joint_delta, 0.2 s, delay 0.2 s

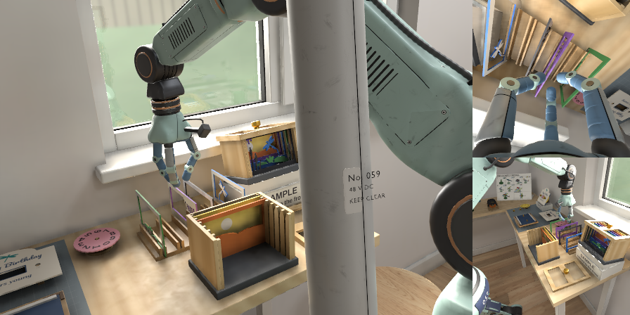R joints -33 33 74 -8 65 -71, 487 307 146, 2 -3 -100, -30 95 -3, 22, tips 0 -19 147, 16 10 147, -16 9 146. Torso joints 217. Base. Camera -314 333 461, 92 -19 -33, -22 -97 -6

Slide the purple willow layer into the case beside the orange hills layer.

R501509500500490487499t500501500i499500500m500500500 B500500500
